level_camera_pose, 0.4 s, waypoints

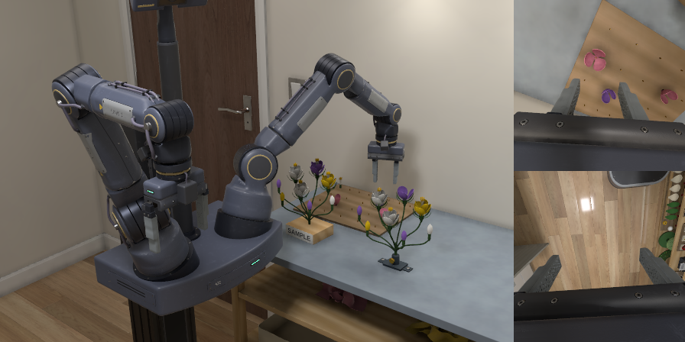R -170 557 1128, 0 100 0, 67 0 74, 110. L 385 820 2007, 0 100 0, -94 0 34, 53. Base. Camera 973, -1 36 93, 100 4 0
R458639532500600500567500574110 L596705752500600500406500534053 B500500500

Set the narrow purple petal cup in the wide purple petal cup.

L596725773500600500402500520053
